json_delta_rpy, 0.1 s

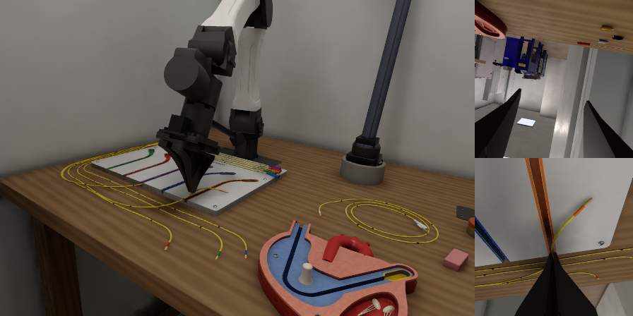R 370 -217 852, 39 2 -92, -5 100 0, 2. L 355 299 945, 90 -12 -41, 14 99 1, 75. Camera 782 154 1089, -79 -53 -31, -57 82 5

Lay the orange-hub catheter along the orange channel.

{"right": {"position": {"x": -4.0, "y": -0.7, "z": -3.5}, "rotation": {"roll": 0.0, "pitch": 0.5, "yaw": -0.3}, "grip": 0.02}}
